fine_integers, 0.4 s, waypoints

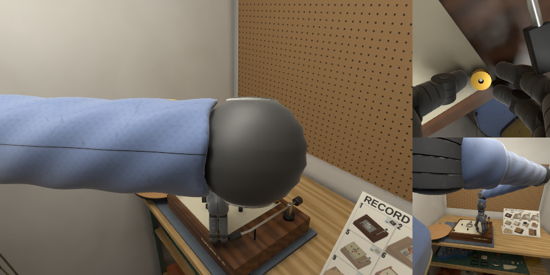R 631 -457 113, 0 0 -100, -82 -58 0, 30, tips 0 -27 177, 15 25 178, -15 25 178. Base. Camera 121 -863 796, 67 58 -47, 63 -77 -5
63102,-45701,11272,-27896,14415,32,3033,0,-2747,17651,1517,2538,17773,-1517,2535,17812,0,0,0

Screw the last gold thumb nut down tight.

63136,-45748,11359,-27871,14454,32,2196,0,-2247,17651,1517,2178,17771,-1517,2035,17812,-6,-8,9
